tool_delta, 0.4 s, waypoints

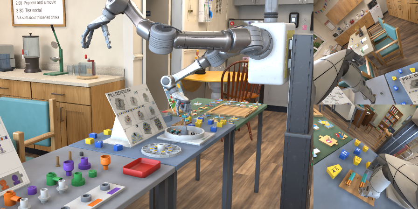R 171 539 2385, -1 100 0, 88 1 -48, 29, tips 13 17 134, 16 78 135, 7 47 73, -11 44 65. L -278 90 1871, 0 100 0, 96 0 -29, 104, tips 9 10 133, 25 -112 135, 6 -113 135, -11 -113 131. Base. Camera 600, 0 20 98, 100 0 0

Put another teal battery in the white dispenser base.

R445536427499500537485t501518497i502484497m500501495r500501496 L500500500500500500500 B500500500
